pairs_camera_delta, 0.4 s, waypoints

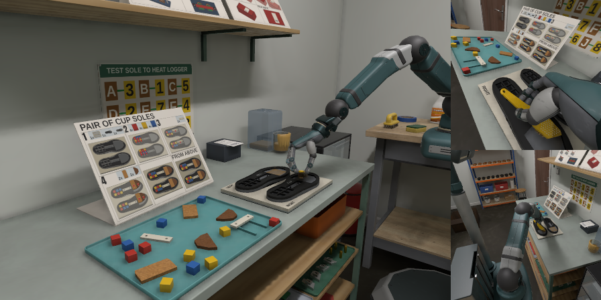R 251 66 1093, -5 98 -19, -98 -1 22, 16, tips 16 32 124, 24 62 125, 6 63 124. Base. Camera 422, 0 -97 -25

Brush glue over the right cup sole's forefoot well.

position x=+26 y=+4 z=-5 rotation rx=+0.0 ry=-1.3 rz=-0.2 grip=-15 thumb thumb_x=+0 thumb_y=+22 thumb_z=-8 index index_x=-1 index_y=-9 index_z=-3 middle middle_x=-1 middle_y=-13 middle_z=-5 | base forward=+0 left=+0 turn_left=+0.0
